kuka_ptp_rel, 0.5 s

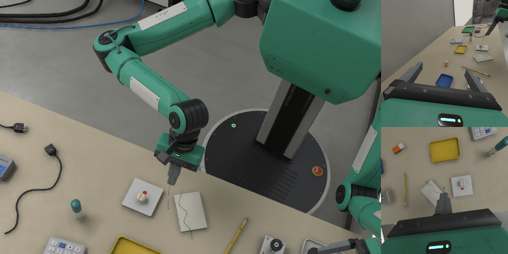R joints 66 39 -60 115 -118 99 54, 588 -161 959, 34 6 -94, 17 -99 0, 0. L joints 28 5 24 114 63 -98 119, 615 269 1017, 61 -74 -29, -79 -51 -35, 110. Torso joints 590. Camera 1053 58 2040, -49 -20 -85, -51 86 9

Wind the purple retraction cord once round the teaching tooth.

R: PTP_REL {A1 -6.48, A2 8.53, A3 -0.43, A4 3.54, A5 -2.85, A6 -4.88, A7 -0.47}
L: PTP_REL {A1 0.01, A2 0.00, A3 -0.01, A4 -0.06, A5 -0.01, A6 0.02, A7 -0.03}
